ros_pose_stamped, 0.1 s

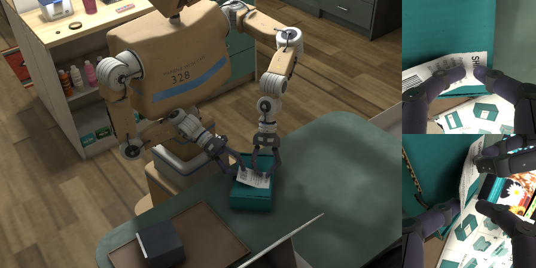R 424 -97 99, 90 14 -42, 37 29 88, 14, tips 0 -16 146, 0 15 146. L 480 -36 80, 27 -40 -88, 84 54 1, 7, tips 0 13 144, 0 -11 145. Base. Camera 1242 -856 1196, -62 46 -64, 66 75 -9
right_pose: {position: {x: 0.4243, y: -0.0966, z: 0.0987}, orientation: {x: 0.470, y: 0.700, z: 0.366, w: 0.394}}
right_gripper: {position: 0.0140}
right_thumb: {thumb_x: 0.0000, thumb_y: -0.0159, thumb_z: 0.1461}
right_index: {index_x: 0.0000, index_y: 0.0147, index_z: 0.1461}
left_pose: {position: {x: 0.4795, y: -0.0360, z: 0.0801}, orientation: {x: 0.468, y: 0.848, z: -0.114, w: 0.220}}
left_gripper: {position: 0.0075}
left_thumb: {thumb_x: 0.0000, thumb_y: 0.0130, thumb_z: 0.1440}
left_index: {index_x: 0.0000, index_y: -0.0111, index_z: 0.1453}
base: {forward: 0.0000, left: 0.0000, turn_left: 0.000}

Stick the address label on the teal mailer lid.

right_pose: {position: {x: 0.4225, y: -0.0976, z: 0.0984}, orientation: {x: 0.470, y: 0.700, z: 0.366, w: 0.394}}
right_gripper: {position: 0.0142}
right_thumb: {thumb_x: 0.0000, thumb_y: -0.0157, thumb_z: 0.1463}
right_index: {index_x: 0.0000, index_y: 0.0148, index_z: 0.1460}
left_pose: {position: {x: 0.4756, y: -0.0352, z: 0.0687}, orientation: {x: 0.469, y: 0.850, z: -0.117, w: 0.209}}
left_gripper: {position: 0.0178}
left_thumb: {thumb_x: 0.0000, thumb_y: 0.0180, thumb_z: 0.1480}
left_index: {index_x: 0.0000, index_y: -0.0171, index_z: 0.1473}
